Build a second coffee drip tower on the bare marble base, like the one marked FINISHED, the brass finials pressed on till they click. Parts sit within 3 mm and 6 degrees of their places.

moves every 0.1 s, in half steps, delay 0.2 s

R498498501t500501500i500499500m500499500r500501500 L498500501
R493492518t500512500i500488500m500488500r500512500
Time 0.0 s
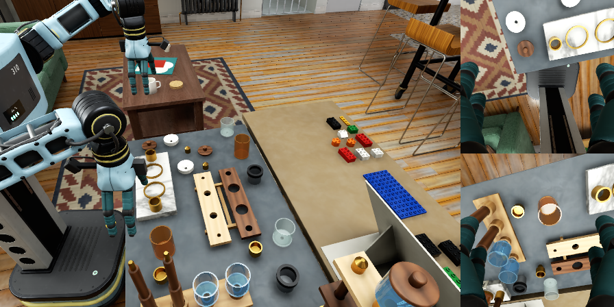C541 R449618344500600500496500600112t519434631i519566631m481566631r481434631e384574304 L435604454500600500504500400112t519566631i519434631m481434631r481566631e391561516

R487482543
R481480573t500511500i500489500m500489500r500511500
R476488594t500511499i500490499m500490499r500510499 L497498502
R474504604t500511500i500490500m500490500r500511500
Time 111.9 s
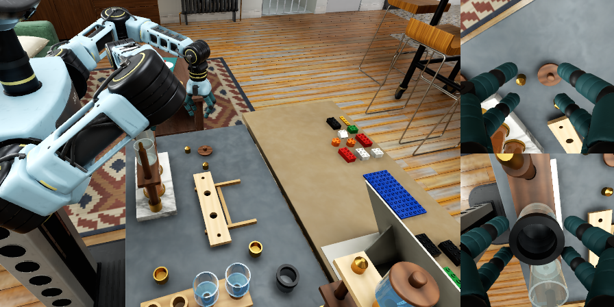C541 R436623423499600510599500510055t519464631i519536631m481535631r481464631e468554350 L475644472500600500598500478038t518527631i519473631m481473631r481528631e405578502

hold
R504466492
R515436483e498478471
R541426458499498498500
R567440433497498500500t500496500i500504500m500504500r500497500
R587458416497496500500
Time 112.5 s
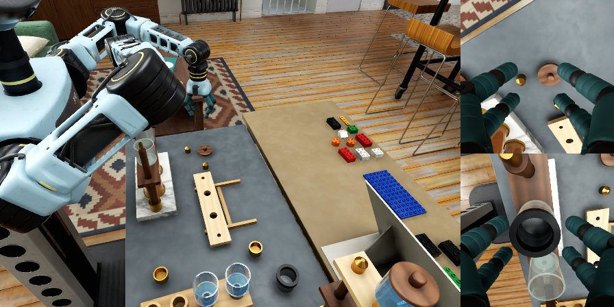C541 R438617422499600510599500510055t519464631i519536631m481535631r481464631e468551345 L475644472500600500598500478038t518527631i519473631m481473631r481528631e405578502

R596472408496496501500m500503500r500497500
R596484406e522516397
R596492406494496499500
R596496406
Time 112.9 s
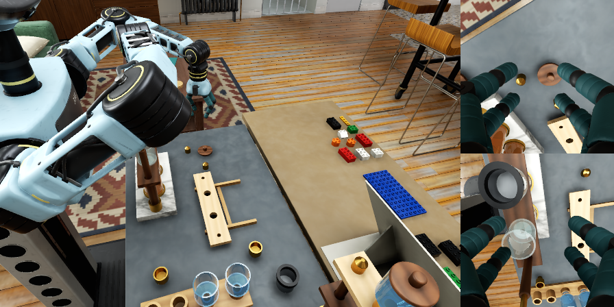C541 R455609406498600509599500512062t519461631i519539631m481539631r481462631e474553327 L475644472500600500598500478038t518527631i519473631m481473631r481528631e405578502

R598500404496496498500
R600506403496496498500
R600510403496496498500e495530418
R598512404494496499500
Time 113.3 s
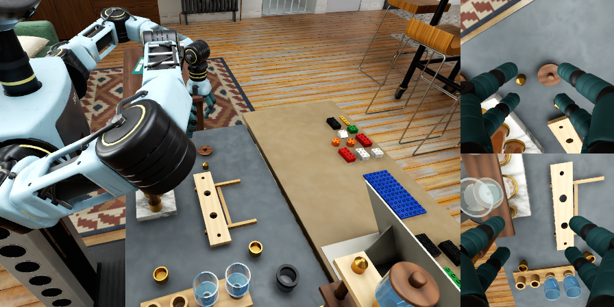C541 R472609390499600508599500515063t519461631i519539631m481539631r481461631e475558309 L475644472500600500598500478038t518527631i519473631m481473631r481528631e405578502

R598516404
R596520406496496498500
R596526406496496498500
R598530407496496498500e489528456
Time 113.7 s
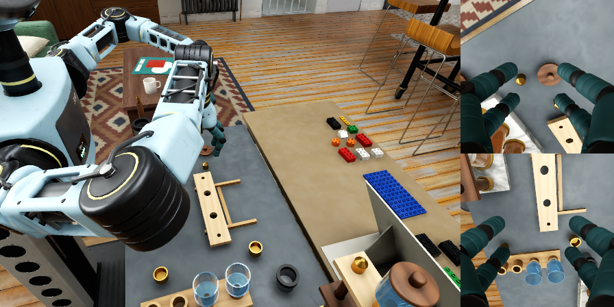C541 R488611376498600506599501517063t519461631i519539631m481539631r481461631e474564296 L475644472500600500598500478038t518527631i519473631m481473631r481528631e405578502

R596534408496496498500
R594540410495496496500
R593546411
R591552412496498498500
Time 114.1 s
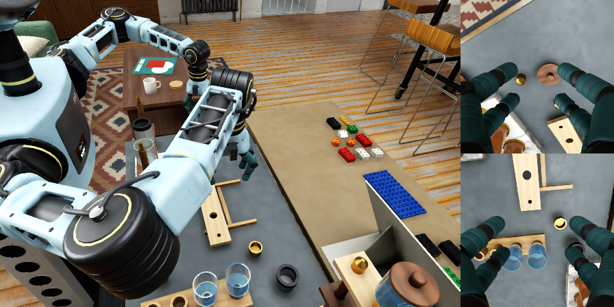C541 R507617358498600504598501520063t519461631i519539631m481539631r481461631e472569288 L475644472500600500598500478038t518527631i519473631m481473631r481528631e405578502

R590560413496496498500
R585570417496496498500
R580578421495496496500e506524501
R574588428
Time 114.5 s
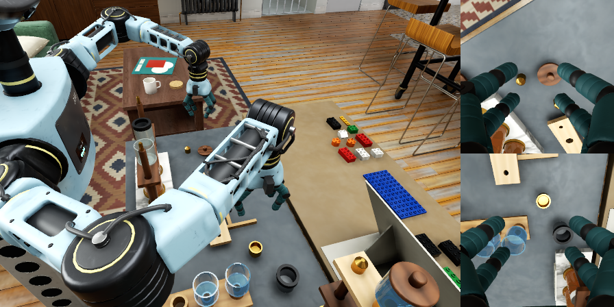C541 R521625345498600503598501521063t519461631i519539631m481539631r481461631e472575286 L475644472500600500598500478038t518527631i519473631m481473631r481528631e405578502

R565598437496496495500
R554610449
R541618458498496497500
R526610472
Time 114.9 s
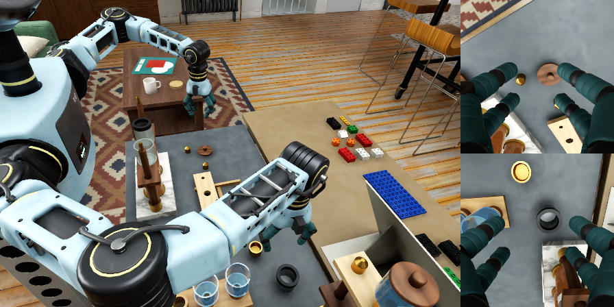C541 R535643333499600501597501523063t519461631i519539631m481539631r481461631e473580287 L475644472500600500598500478038t518527631i519473631m481473631r481528631e405578502

R513594485498498497500
R505560494
hold
R499508498
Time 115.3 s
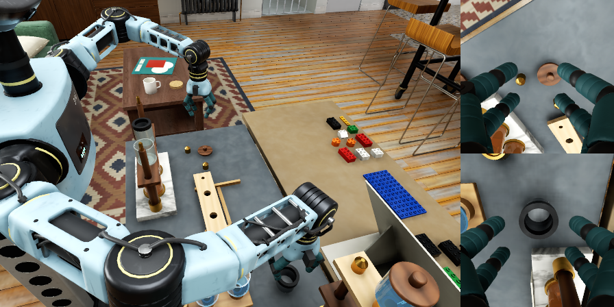C541 R539659329499600500597501524063t519461631i519539631m481539631r481461631e475587289 L475644472500600500598500478038t518527631i519473631m481473631r481528631e405578502

hold
hold
hold
hold
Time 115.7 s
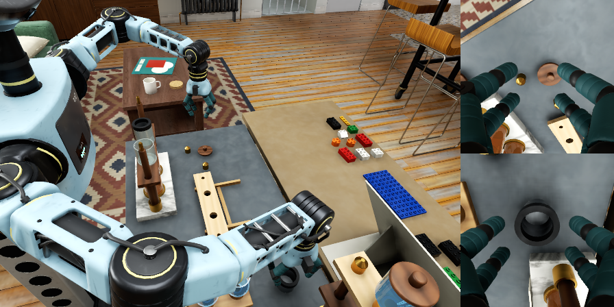C541 R539661329500600500597500524063t519461631i519539631m481539631r481461631e475588289 L475644472500600500598500478038t518527631i519473631m481473631r481528631e405578502

R498498501
hold
hold
R498500501
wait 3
R497508500
R497520500
R497528500e507506510
R497530500t500505500i500495500m500496500r500504500
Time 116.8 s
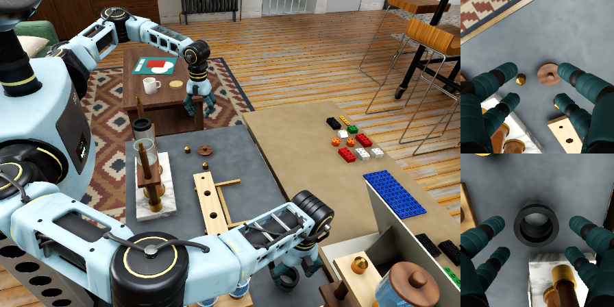C541 R539663329500600500597500524063t519461631i519539631m481539631r481461631e476588290 L475644472500600500598500478038t518527631i519473631m481473631r481528631e405578502

R497526500t500508500i500488499m500488499r500511499
R497522500t500504500i500496500m500496500r500504500
Rt500509499i500486498m500486498r500514498
Rt500499500i500503500m500503500r500498500
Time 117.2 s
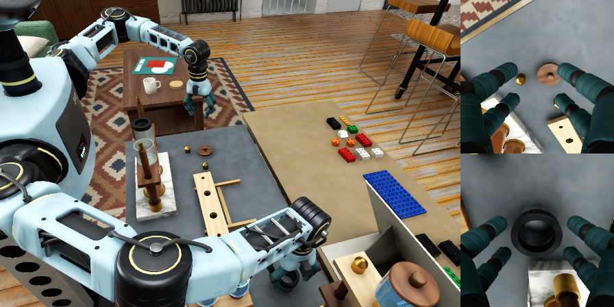C541 R539667329500600500597500524051t519466631i519533630m481533631r481467631e476590291 L475644472500600500598500478038t518527631i519473631m481473631r481528631e405578502

hold
Rt500503501i500502501m500502501r500499501
Rt500511498i500484497m500484497r500516497
Rt500523494i500466489m500466489r500534489
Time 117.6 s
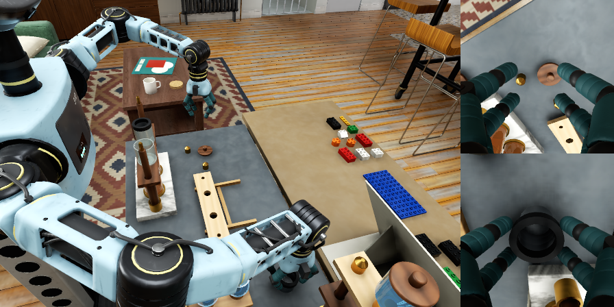C541 R539669329500600500597500524050t519467631i519533630m481533631r481468631e476590291 L475644472500600500598500478038t518527631i519473631m481473631r481528631e405578502

Rt500503500i500496500m500496500r500504500
Rt499512497i500483496m500483495r500518495
Rt499519494i500473490m500472490r500529489
Rt499516496i500477493m500477493r500524492
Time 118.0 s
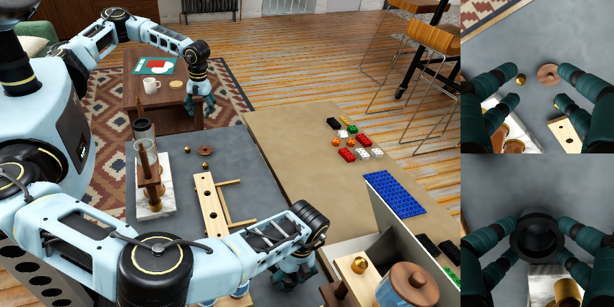C541 R539669329500600500597500524038t519473631i519527630m481527631r481473631e476590291 L475644472500600500598500478038t518527631i519473631m481473631r481528631e405578502

Rt500511497i500482495m500481495r500518495
Rt500508498i500486496m500485496r500513496
Rt500507499i500489497m500488497r500510497
R497494500t499505499i500492498m500491498r500508498
R496464505t499504499i500493498m500492498r500507498
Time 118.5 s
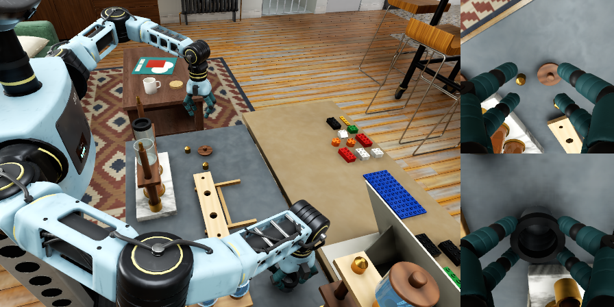C541 R539669329500600500597500524038t519473630i519527630m481527631r481474631e476590291 L475644472500600500598500478038t518527631i519473631m481473631r481528631e405578502

R494432515m500493498
R482410539
R469406562t500507499i500491498m500490498r500510498
R457412581t500508499i500489498m500488498r500511498e504458515
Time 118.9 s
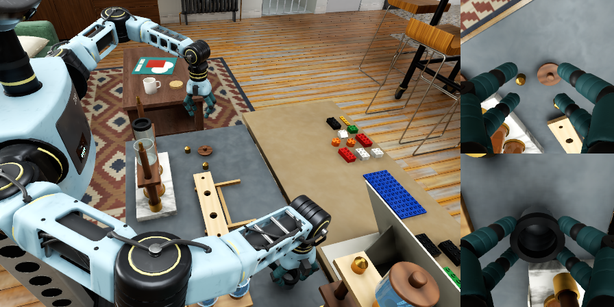C541 R538662331500600500597500524039t519473630i519527630m481528631r481473631e475587290 L475644472500600500598500478038t518527631i519473631m481473631r481528631e405578502

R447424591i500488497m500487497r500512497
R440432596m500488497
R433438597t499506499i500490498m500489498r500510498
R428442596t499505499i500492499m500491498r500508498
